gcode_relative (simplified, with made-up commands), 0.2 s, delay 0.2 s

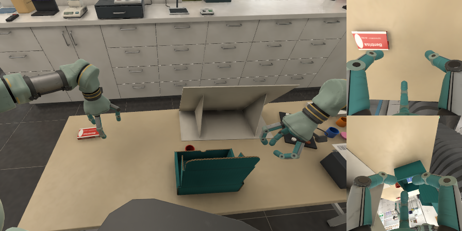R 494 -221 139, -22 45 -86, -82 39 42, 36, tips 0 -26 133, 23 13 132, -22 13 132. L 493 404 89, -4 -2 -100, 80 -60 -2, 100, tips 0 58 146, 50 -29 147, -50 -29 147. Base. Camera 105 19 622, 68 16 -72, 23 -97 0

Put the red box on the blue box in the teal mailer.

T1 G91 G1 X0.0 Y0.3 Z0.1 A0.0 B0.0 C0.0 S36.2
T2 G91 G1 X3.8 Y42.0 Z-4.2 A0.0 B0.0 C0.6 S100.7
